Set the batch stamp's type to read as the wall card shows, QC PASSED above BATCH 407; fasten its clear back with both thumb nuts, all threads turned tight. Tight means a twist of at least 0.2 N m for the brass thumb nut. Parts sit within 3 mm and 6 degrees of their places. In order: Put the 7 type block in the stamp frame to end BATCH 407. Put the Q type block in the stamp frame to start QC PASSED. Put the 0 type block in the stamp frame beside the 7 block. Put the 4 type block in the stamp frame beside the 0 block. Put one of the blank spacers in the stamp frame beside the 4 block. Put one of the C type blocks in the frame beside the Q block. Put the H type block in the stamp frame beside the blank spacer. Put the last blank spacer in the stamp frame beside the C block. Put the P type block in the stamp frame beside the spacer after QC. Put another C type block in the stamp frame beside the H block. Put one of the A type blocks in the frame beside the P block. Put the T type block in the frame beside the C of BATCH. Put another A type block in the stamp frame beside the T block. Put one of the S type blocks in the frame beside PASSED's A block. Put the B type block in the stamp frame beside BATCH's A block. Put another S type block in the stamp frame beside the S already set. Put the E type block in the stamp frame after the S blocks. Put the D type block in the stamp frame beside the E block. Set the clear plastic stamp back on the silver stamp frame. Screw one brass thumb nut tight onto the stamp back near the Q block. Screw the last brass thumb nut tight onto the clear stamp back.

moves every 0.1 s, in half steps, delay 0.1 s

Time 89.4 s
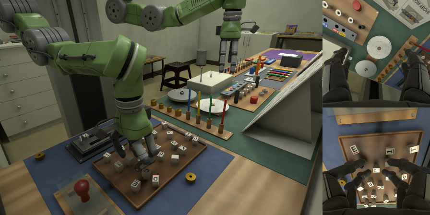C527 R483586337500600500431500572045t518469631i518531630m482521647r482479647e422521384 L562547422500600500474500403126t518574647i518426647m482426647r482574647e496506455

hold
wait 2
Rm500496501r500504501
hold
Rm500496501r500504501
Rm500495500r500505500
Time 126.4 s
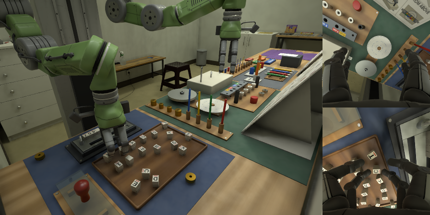C527 R467587351500600500456500590045t518469631i518531630m482521647r482479647e405527397 L562547422500600500474500403126t518574647i518426647m482426647r482574647e496506455

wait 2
Rm500496501r500504501
hold
Rm500496501r500504501
Rm500495500r500505500
Rm500494499r500506499
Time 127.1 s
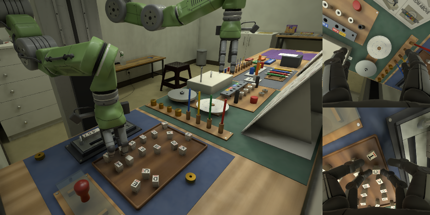C527 R467587351500600500456500590045t518469631i518531630m482517648r482482648e405527397 L562547422500600500474500403126t518574647i518426647m482426647r482574647e496506455

Rm500493499r500506499
Rr500506499
hold
Rr500506499
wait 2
R498486500
R498472502
R496460508500498500500
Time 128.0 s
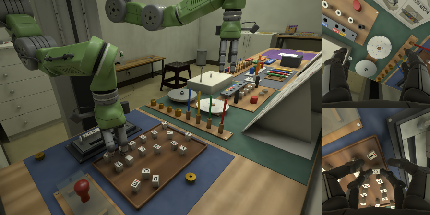C527 R467587351500600500456500590045t518469631i518531630m482515649r482484649e405527397 L562547422500600500474500403126t518574647i518426647m482426647r482574647e496506455

R493456520502492502500
R486466546504482502500
R478480571508472504500
R473494589510464506500
R475498591510462508500
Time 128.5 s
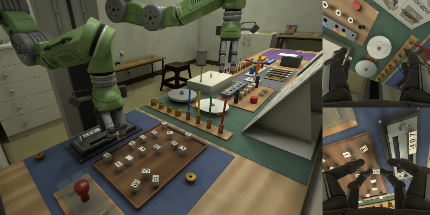C527 R464578359498600502446497584045t518469631i518531630m482516649r482484649e401524400 L562547422500600500474500403126t518574647i518426647m482426647r482574647e496506455

R480502573508470506500
R486504546506482504500
R491512522504492502500
R496518508
R498518502
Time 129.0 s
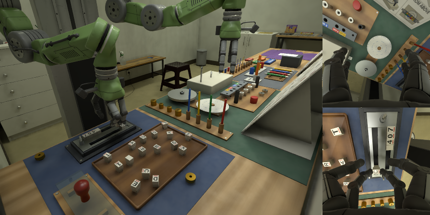C527 R460578375493600507429490570045t518469631i518531630m482516649r482484649e395523404 L562547422500600500474500403126t518574647i518426647m482426647r482574647e496506455

R500514500
R498508500
hold
hold
R500502504500500498500
